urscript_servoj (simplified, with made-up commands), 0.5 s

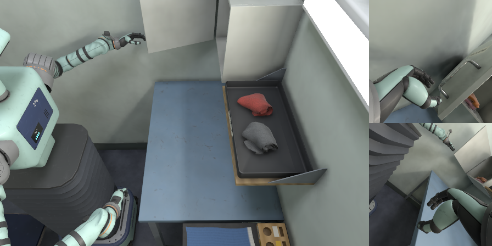R joints 34 71 -62 115 111 -34 -46, 340 -176 102, 4 20 -98, 18 96 21, 40, tips 13 13 104, 17 65 105, 4 66 105. L joints -26 45 40 115 70 -21 88, 376 561 370, 90 -43 2, -43 -90 0, 31, tips 13 -17 104, 18 -61 105, 4 -62 105. Torso joints 336. Base. Camera 619 -563 1072, -2 63 -77, 100 1 -2
right: servoj([0.5849, 1.2384, -1.0875, 2.0138, 1.9454, -0.5931, -0.8014])
right: rq_move(128)
right: set_thumb([0.013, 0.013, 0.104])
right: set_index([0.017, 0.065, 0.105])
right: set_middle([0.004, 0.066, 0.105])
left: servoj([-0.4507, 0.7786, 0.7067, 2.0090, 1.2258, -0.3697, 1.5431])
left: rq_move(155)
left: set_thumb([0.013, -0.017, 0.104])
left: set_index([0.018, -0.061, 0.105])
left: set_middle([0.004, -0.062, 0.105])
set_torso([0.336])
set_base([0.000, 0.000, 0.0000])

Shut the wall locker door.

right: set_index([0.018, 0.065, 0.105])
left: servoj([-0.3896, 0.8864, 0.7410, 1.9666, 1.2922, -0.3940, 1.6067])
left: rq_move(156)
left: set_thumb([0.013, -0.018, 0.104])
left: set_index([0.018, -0.062, 0.105])
